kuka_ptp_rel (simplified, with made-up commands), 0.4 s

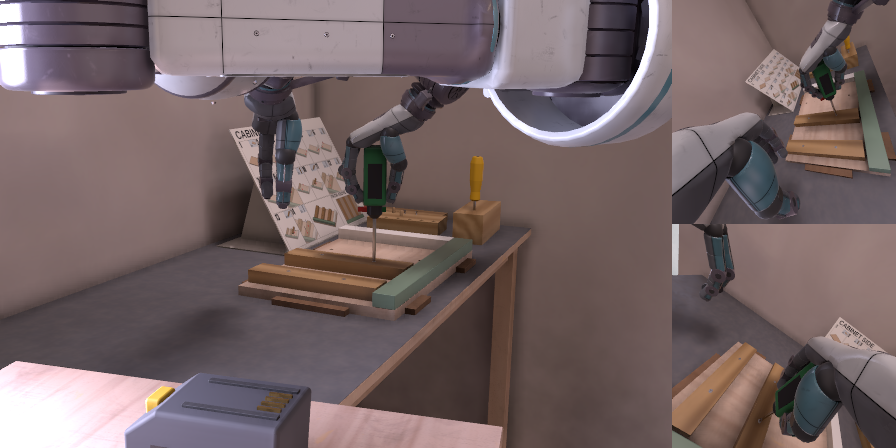R joints 129 34 -115 125 51 -55 77, 615 34 1023, 4 0 -100, 87 49 4, 35, tips 7 28 151, 31 78 153, 7 88 155. L joints 113 83 -92 138 68 -58 37, 530 278 1064, 0 0 -100, -91 40 0, 60, tips 21 -18 154, 29 -98 155, 6 -98 154. Torso joints 485. Base. Camera -449 855 1259, 80 -56 -21, -57 -82 0

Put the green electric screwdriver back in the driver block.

R: PTP_REL {A1 3.06, A2 0.26, A3 0.28, A4 0.89, A5 3.10, A6 -0.09, A7 -0.63}
R: GRIP(20.7)
R: SET_thumb({thumb_x -1.2, thumb_y -0.4, thumb_z 0.6})
L: PTP_REL {A1 0.16, A2 0.34, A3 0.13, A4 0.44, A5 0.02, A6 -0.10, A7 0.07}
L: GRIP(59.4)
